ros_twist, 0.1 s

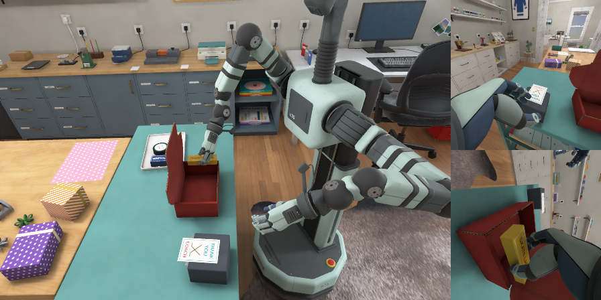R 495 -79 108, 51 -18 -84, 33 94 0, 35, tips 12 14 105, 20 62 106, 5 62 105, -8 36 47. L 443 330 209, 28 -69 -67, -93 -37 0, 32, tips 12 -17 105, 18 -61 105, 3 -62 105, -10 -62 102. Base. Camera 679 749 788, -26 -75 -60, -94 35 -4

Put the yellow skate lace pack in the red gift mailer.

right_twist: {linear: {x: 0.057, y: 0.064, z: -0.016}, angular: {x: 0.00, y: 0.00, z: 0.00}}
right_gripper: {position: 0.020}
right_thumb: {thumb_x: 0.000, thumb_y: 0.000, thumb_z: 0.000}
right_index: {index_x: 0.000, index_y: 0.000, index_z: 0.000}
right_middle: {middle_x: 0.000, middle_y: 0.000, middle_z: 0.000}
right_ring: {ring_x: 0.000, ring_y: 0.000, ring_z: 0.000}
left_twist: {linear: {x: 0.000, y: 0.000, z: 0.000}, angular: {x: 0.00, y: 0.00, z: 0.00}}
left_gripper: {position: 0.032}
left_thumb: {thumb_x: 0.000, thumb_y: 0.000, thumb_z: 0.000}
left_index: {index_x: 0.000, index_y: 0.000, index_z: 0.000}
left_middle: {middle_x: 0.000, middle_y: 0.000, middle_z: 0.000}
left_ring: {ring_x: 0.000, ring_y: 0.000, ring_z: 0.000}
cmd_vel: {linear: {x: 0.000, y: 0.000}, angular: {z: 0.00}}
